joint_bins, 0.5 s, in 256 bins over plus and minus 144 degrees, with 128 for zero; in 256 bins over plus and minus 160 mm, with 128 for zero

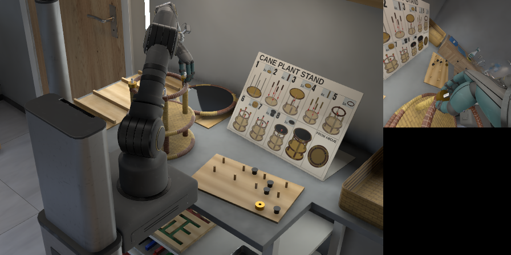R joints -25 40 20 64 -31 110 150, 441 196 244, 0 0 -100, -30 -95 0, 21, tips 13 20 104, 19 53 106, 3 53 105. Torso joints 584. Base. Camera -671 -830 1005, 63 56 -53, 67 -74 1

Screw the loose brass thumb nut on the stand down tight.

130 118 131 145 119 113 109 86 129 119 129 129 137 130 128 134 129 128 128 128 128
